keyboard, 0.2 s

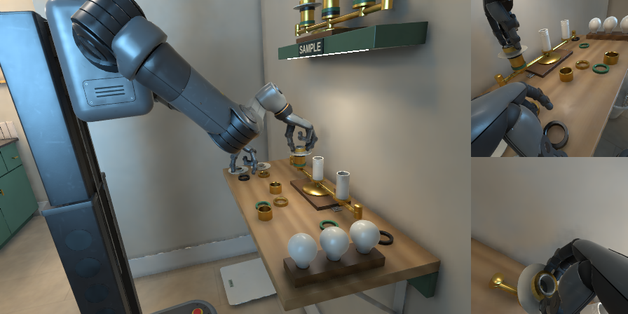R 209 296 912, -1 100 0, 100 0 5, 36, tips 10 20 123, 26 73 124, 6 71 123, -13 40 59. L -1 387 956, -17 91 -37, -94 -4 33, 47, tips 16 -3 123, 27 -89 124, 6 -44 75, -13 -40 66. Base. Camera 421, -3 33 94, 100 9 0

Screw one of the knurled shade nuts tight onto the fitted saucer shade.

R> r7 s1 x13 thumb -11 -26 9 index 1 14 3 middle 0 11 3 ring 0 0 1 L> x1
